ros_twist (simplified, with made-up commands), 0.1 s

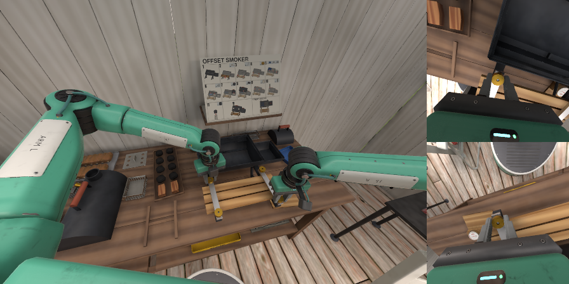R 428 -215 161, 1 -1 -100, -19 98 -1, 26. L 486 57 162, 0 0 -100, 46 -89 0, 26. Base. Head 6 41. Camera 141 8 677, 75 8 -66, 10 -99 0

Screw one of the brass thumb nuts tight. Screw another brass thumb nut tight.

right_twist: {linear: {x: 0.000, y: 0.004, z: 0.000}, angular: {x: 0.02, y: 0.02, z: -1.89}}
right_gripper: {position: 0.000}
left_twist: {linear: {x: 0.000, y: 0.000, z: 0.000}, angular: {x: -0.01, y: 0.01, z: -1.93}}
left_gripper: {position: 0.000}
cmd_vel: {linear: {x: 0.000, y: 0.000}, angular: {z: 0.00}}
head: {pan: 0.00, tilt: 0.00}
